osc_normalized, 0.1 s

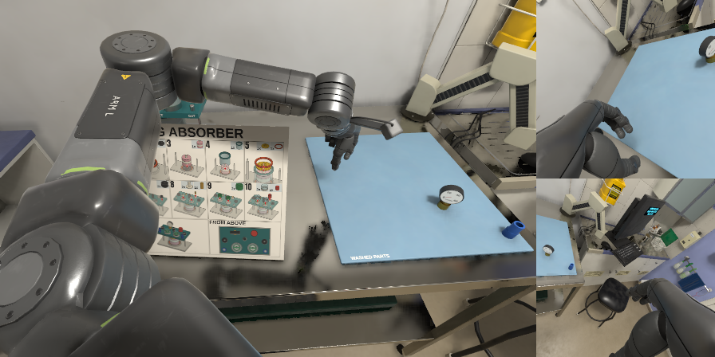R 366 -388 482, 0 0 -100, 100 0 0, 96, tips 15 -12 123, 21 106 124, 4 106 125, -13 107 122, -28 104 102. L 513 228 150, 0 1 -100, -99 -13 -1, 33, tips 15 -23 125, 24 -71 125, 6 -71 125, -10 -40 66, -22 -40 60. Base. Head 41 45. Camera 53 52 549, 53 47 -71, 66 -75 0

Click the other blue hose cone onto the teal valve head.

[0.003, -0.001, -0.001, 0.002, 0.002, 0.000, -1.00, 0.000, 0.000, 0.000, 0.000, 0.000, 0.000, 0.000, 0.000, 0.000, 0.000, 0.000, 0.000, 0.000, 0.000, 0.000, 0.002, -0.009, -0.052, -0.003, -0.002, -0.005, 0.31, 0.000, 0.000, 0.000, 0.000, 0.000, 0.000, 0.000, 0.000, 0.000, 0.000, 0.000, 0.000, 0.000, 0.000, 0.000, 0.000, 0.000, 0.000, 0.000, 0.000]
